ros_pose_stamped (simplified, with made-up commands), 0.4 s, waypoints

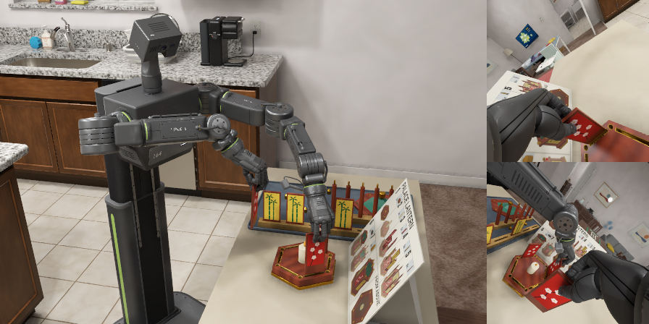R 539 -61 304, 4 2 -100, 87 50 4, 1, tips 12 32 105, 17 46 105, 4 46 105, -8 34 56, -18 33 50. L 688 18 161, -2 -1 -100, -83 55 1, 2, tips 11 -33 105, 18 -48 106, 3 -48 104, -8 -34 56, -18 -33 50. Base. Camera 1354 -1024 979, -60 67 -43, 75 66 -2
right_pose: {position: {x: 0.5387, y: -0.0613, z: 0.3040}, orientation: {x: 0.502, y: 0.865, z: 0.017, w: 0.011}}
right_gripper: {position: 0.0014}
right_thumb: {thumb_x: 0.0123, thumb_y: 0.0320, thumb_z: 0.1048}
right_index: {index_x: 0.0170, index_y: 0.0464, index_z: 0.1050}
right_middle: {middle_x: 0.0039, middle_y: 0.0458, middle_z: 0.1051}
right_ring: {ring_x: -0.0082, ring_y: 0.0338, ring_z: 0.0560}
right_little: {little_x: -0.0180, little_y: 0.0328, little_z: 0.0497}
left_pose: {position: {x: 0.6881, y: 0.0185, z: 0.1614}, orientation: {x: 0.472, y: -0.881, z: 0.000, w: 0.012}}
left_gripper: {position: 0.0024}
left_thumb: {thumb_x: 0.0109, thumb_y: -0.0330, thumb_z: 0.1046}
left_index: {index_x: 0.0181, index_y: -0.0480, index_z: 0.1055}
left_middle: {middle_x: 0.0033, middle_y: -0.0479, middle_z: 0.1035}
left_ring: {ring_x: -0.0083, ring_y: -0.0337, ring_z: 0.0558}
left_little: {little_x: -0.0180, little_y: -0.0329, little_z: 0.0498}
base: {forward: 0.0000, left: 0.0000, turn_left: 0.000}

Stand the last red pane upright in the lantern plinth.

right_pose: {position: {x: 0.5386, y: -0.0612, z: 0.3040}, orientation: {x: 0.502, y: 0.865, z: 0.016, w: 0.011}}
right_gripper: {position: 0.0000}
right_thumb: {thumb_x: 0.0119, thumb_y: 0.0451, thumb_z: 0.1003}
right_index: {index_x: 0.0169, index_y: 0.0406, index_z: 0.1028}
right_middle: {middle_x: 0.0044, middle_y: 0.0394, middle_z: 0.1026}
right_ring: {ring_x: -0.0082, ring_y: 0.0338, ring_z: 0.0561}
right_little: {little_x: -0.0180, little_y: 0.0329, little_z: 0.0502}
left_pose: {position: {x: 0.6878, y: 0.0181, z: 0.1495}, orientation: {x: 0.476, y: -0.880, z: -0.006, w: 0.013}}
left_gripper: {position: 0.0005}
left_thumb: {thumb_x: 0.0113, thumb_y: -0.0395, thumb_z: 0.1025}
left_index: {index_x: 0.0178, index_y: -0.0439, index_z: 0.1042}
left_middle: {middle_x: 0.0031, middle_y: -0.0448, middle_z: 0.1022}
left_little: {little_x: -0.0178, little_y: -0.0329, little_z: 0.0497}
base: {forward: 0.0002, left: -0.0001, turn_left: 0.000}
